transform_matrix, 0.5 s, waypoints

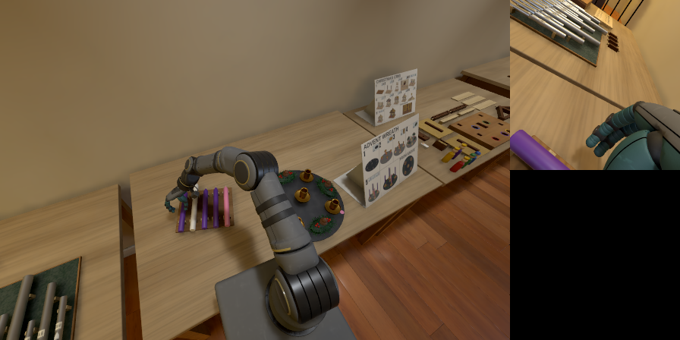R 509 259 75, -19 4 -98, 24 97 0, 36, tips 12 15 104, 17 63 105, 4 63 105. Base. Head -22 48. Camera 13 130 766, 62 -25 -74, -37 -93 0
matrix: -0.953 0.237 -0.188 0.509 0.233 0.971 0.042 0.259 0.193 -0.004 -0.981 0.075; gripper: 0.036; thumb: 0.012 0.015 0.104; index: 0.017 0.063 0.105; middle: 0.004 0.063 0.105
base: 0.000 0.000 0.000
head: -0.383 0.837

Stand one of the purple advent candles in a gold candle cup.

matrix: -0.952 0.240 -0.188 0.513 0.236 0.971 0.043 0.256 0.193 -0.003 -0.981 0.040; gripper: 0.029; thumb: 0.013 0.021 0.105; index: 0.017 0.058 0.105; middle: 0.004 0.057 0.105
